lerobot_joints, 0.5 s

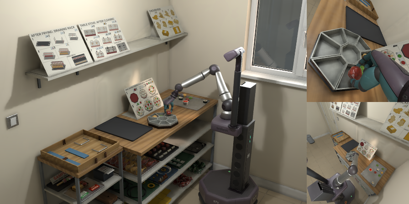R joints 27 41 57 97 -14 31 -38, 542 211 74, 0 0 -100, 47 89 0, 22, tips 15 21 124, 15 72 125, 7 44 67, -10 41 59, -21 40 54. Torso joints 608. Base. Camera -1120 2803 1406, 53 -76 -37, -82 -58 0
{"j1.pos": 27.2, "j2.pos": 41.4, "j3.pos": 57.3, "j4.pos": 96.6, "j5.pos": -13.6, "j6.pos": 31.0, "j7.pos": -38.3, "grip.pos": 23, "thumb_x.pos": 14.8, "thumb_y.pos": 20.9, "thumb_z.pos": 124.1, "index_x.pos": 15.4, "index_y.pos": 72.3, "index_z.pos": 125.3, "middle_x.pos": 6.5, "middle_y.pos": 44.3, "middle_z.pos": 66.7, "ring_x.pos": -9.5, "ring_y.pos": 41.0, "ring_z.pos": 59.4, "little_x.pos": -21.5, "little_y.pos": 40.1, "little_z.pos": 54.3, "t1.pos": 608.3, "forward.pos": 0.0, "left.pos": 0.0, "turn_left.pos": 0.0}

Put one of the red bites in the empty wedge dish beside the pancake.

{"j1.pos": 27.1, "j2.pos": 43.9, "j3.pos": 56.8, "j4.pos": 96.6, "j5.pos": -14.6, "j6.pos": 30.1, "j7.pos": -40.2, "grip.pos": 7, "thumb_x.pos": 15.0, "thumb_y.pos": 26.6, "thumb_z.pos": 123.3, "index_x.pos": 15.9, "index_y.pos": 66.8, "index_z.pos": 124.5, "middle_x.pos": 6.6, "middle_y.pos": 44.3, "middle_z.pos": 66.6, "ring_x.pos": -9.6, "ring_y.pos": 41.1, "ring_z.pos": 59.1, "little_x.pos": -21.2, "little_y.pos": 40.2, "little_z.pos": 54.3, "t1.pos": 608.2, "forward.pos": -0.1, "left.pos": 0.1, "turn_left.pos": 0.0}
